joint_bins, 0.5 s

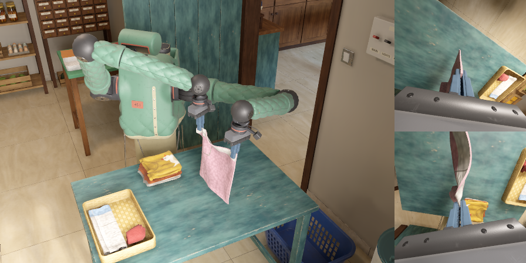R joints 136 -3 -107 95 -44 71 34, 548 309 350, 1 1 -100, 76 -65 0, 4. L joints 100 67 -79 104 103 -104 -98, 714 450 317, 3 -11 -99, 68 -73 10, 3. Torso joints 565. Base. Camera 2047 321 1282, -84 -2 -54, -1 100 -1

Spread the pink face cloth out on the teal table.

128 118 120 125 133 119 159 0 129 125 125 124 117 116 109 0 128 128 128 128
